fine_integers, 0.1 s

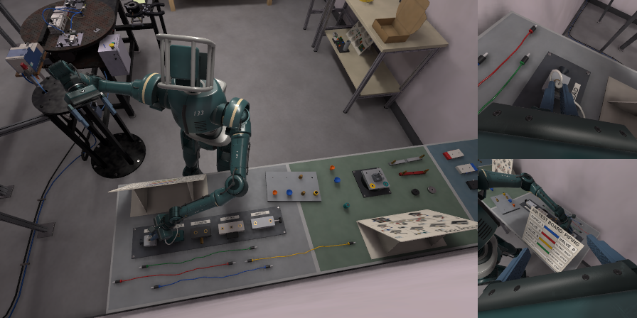R 330 -262 1362, 35 74 -58, 93 -19 32, 110. L 629 10 937, 51 -49 -70, -70 -72 -1, 12. Base. Camera 690 444 2099, -46 -15 -88, -36 93 3
33018,-26151,136161,-18238,-17557,-12299,11000,62860,1044,93713,24670,-10061,10361,1214,0,0,0

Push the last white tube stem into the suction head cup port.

33055,-26151,136114,-18241,-17556,-12294,11000,63609,325,93716,24655,-10072,10347,12,18,-12,-5
